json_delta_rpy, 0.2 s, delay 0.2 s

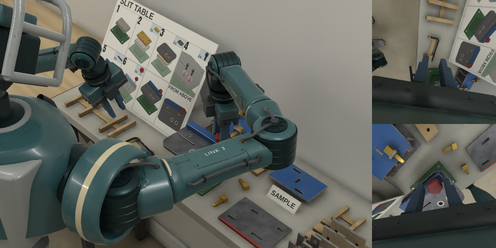R 518 -185 132, 0 0 -100, -70 -71 0, 39. L 451 90 152, 31 -10 -94, 89 -31 33, 22. Base. Camera -498 -694 1070, 67 40 -62, 52 -86 0

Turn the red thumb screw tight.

{"right": {"rotation": {"roll": 0.0, "pitch": 0.0, "yaw": -1.9}, "grip": 0.17}}
